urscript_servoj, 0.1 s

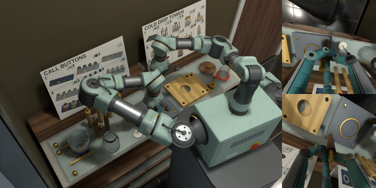R joints 84 1 -79 80 -142 124 117, 499 71 170, 1 0 -100, -14 99 0, 13, tips 0 -17 146, -10 9 133, -12 -5 141. L joints 109 45 -113 141 -115 89 -152, 328 190 159, 0 0 -100, -77 63 0, 9, tips 0 5 141, 13 17 136, -5 -10 142. Torso joints 331. Base. Camera -392 571 1345, 56 -25 -79, -41 -91 0
servoj([1.4708, 0.0192, -1.3715, 1.3999, -2.4760, 2.1667, 2.0352]) # right
rq_move(233) # right
set_thumb([0.000, -0.017, 0.146]) # right
set_index([-0.010, 0.009, 0.133]) # right
set_middle([-0.012, -0.005, 0.141]) # right
servoj([1.8986, 0.7819, -1.9670, 2.4594, -2.0068, 1.5450, -2.6501]) # left
rq_move(239) # left
set_thumb([0.000, 0.005, 0.141]) # left
set_index([0.013, 0.017, 0.136]) # left
set_middle([-0.005, -0.010, 0.142]) # left
set_torso([0.331])
set_base([0.000, 0.000, 0.0000])

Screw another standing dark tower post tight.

servoj([1.4624, 0.0222, -1.3730, 1.4130, -2.4722, 2.1694, 2.0390]) # right
rq_move(177) # right
set_thumb([0.000, -0.029, 0.146]) # right
set_index([0.032, 0.019, 0.147]) # right
set_middle([-0.024, 0.011, 0.147]) # right
servoj([1.8964, 0.7716, -1.9569, 2.4493, -2.0004, 1.5401, -2.6391]) # left
rq_move(232) # left
set_thumb([0.000, 0.009, 0.140]) # left
set_index([0.016, 0.015, 0.135]) # left
set_middle([-0.007, -0.013, 0.141]) # left
set_base([0.000, 0.000, 0.0004])
